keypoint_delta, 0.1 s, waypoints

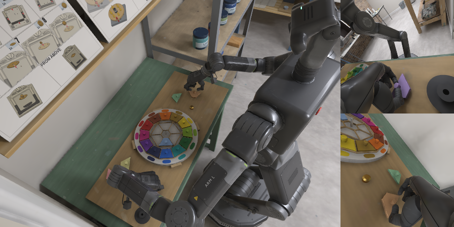R 75 1010 860, 0 100 0, -100 0 2, 15, tips 18 26 106, 17 68 108, 6 44 74, -10 40 66, -21 39 59. L -137 1031 312, 0 100 0, -98 0 -18, 2, tips 18 -33 106, 19 -58 107, 6 -44 73, -10 -40 65, -21 -39 58. Base. Camera 1051, -5 82 57, 100 6 0

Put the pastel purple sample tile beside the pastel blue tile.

R500500499504500501495500502t500499501i500500500m500500500r500500500l500500499 L500494500504501501495501500t500495497i501506498m500500496r500500496l501499497 B500500500
